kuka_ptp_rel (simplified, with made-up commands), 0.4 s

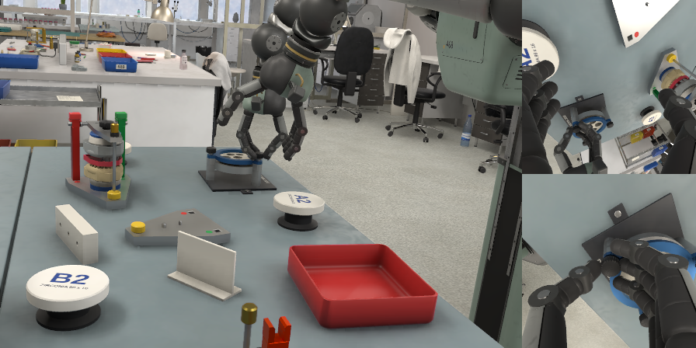R joints 120 -6 -142 87 -35 31 -160, 559 5 945, 1 0 -100, 97 -26 1, 17, tips 0 -16 144, 23 11 145, 0 18 148, -23 10 145. L joints 89 55 -81 107 -75 -6 -41, 598 230 1034, 35 -22 -91, 93 1 36, 109, tips 0 64 145, 23 -63 146, 0 -63 146, -23 -63 146. Torso joints 761. Base. Camera 737 1217 1241, -14 -95 -27, -99 13 8

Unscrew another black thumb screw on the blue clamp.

R: PTP_REL {A1 -0.05, A2 0.43, A3 0.32, A4 0.40, A5 -0.09, A6 -0.61, A7 0.71}
R: GRIP(14.7)
R: SET_thumb({thumb_x 0.0, thumb_y -6.0, thumb_z 1.7})
R: SET_middle({middle_x 0.0, middle_y 8.7, middle_z 3.6})
L: GRIP(109.0)
